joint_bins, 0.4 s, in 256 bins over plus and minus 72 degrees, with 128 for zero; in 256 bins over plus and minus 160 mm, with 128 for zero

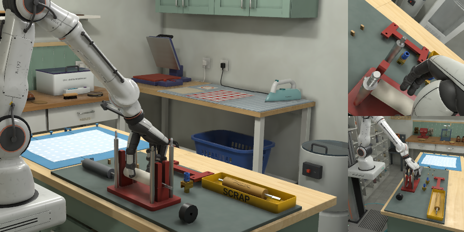R joints 4 7 130 0 18 -11, 537 -8 99, -17 0 -99, 99 -2 -17, 56, tips 21 28 176, 34 105 178, 9 106 178, -14 58 93, -31 56 83. Torso joints 578. Base. Camera -561 -1324 660, 67 71 -21, 73 -68 1

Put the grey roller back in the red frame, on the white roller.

128 113 121 118 153 125 106 128 128 128 128 128 128 128 128 128 128 128 128 128 127 129 128 128 128 128
